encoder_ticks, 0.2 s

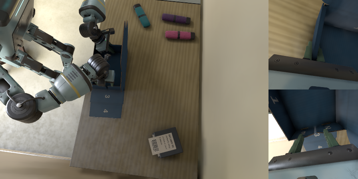R joints 113 39 -92 94 84 -86 -43, 542 -208 84, -2 -2 -100, 99 13 -2, 62. L joints 96 15 -90 101 38 -90 94, 522 21 23, 48 7 -88, 14 -99 0, 9. Torso joints 369. Base. Camera 757 -501 986, -7 31 -95, 98 21 0
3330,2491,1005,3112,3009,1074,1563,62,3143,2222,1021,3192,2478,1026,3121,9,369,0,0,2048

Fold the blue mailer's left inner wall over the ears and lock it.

3340,2501,1016,3110,3020,1058,1595,22,3141,2224,1008,3193,2457,1041,3115,7,370,0,0,2048
